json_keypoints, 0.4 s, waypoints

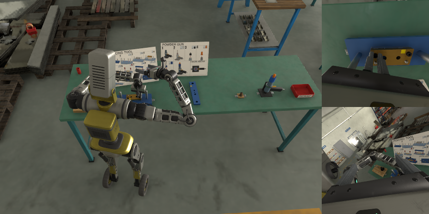R 289 -182 501, 37 91 -20, 83 -42 -36, 110. L 400 -87 74, -1 -1 -100, -1 100 -1, 12. Base. Camera -762 -533 1518, 60 14 -79, 22 -98 -1
{"right": {"points": [244.7, -290.4, 525.1, 234.9, -154.3, 524.5, 343.0, -208.8, 477.2]}, "left": {"points": [401.1, -85.9, 193.5, 400.1, -70.6, 73.5, 400.4, -102.7, 73.7]}, "base": [0.0, 0.0, 0.000]}

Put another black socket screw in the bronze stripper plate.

{"right": {"points": [244.7, -290.2, 525.1, 234.8, -154.1, 524.4, 343.0, -208.6, 477.1]}, "left": {"points": [400.9, -85.9, 193.7, 407.6, -80.5, 73.6, 392.0, -93.4, 73.9]}, "base": [-0.3, 0.1, 0.000]}
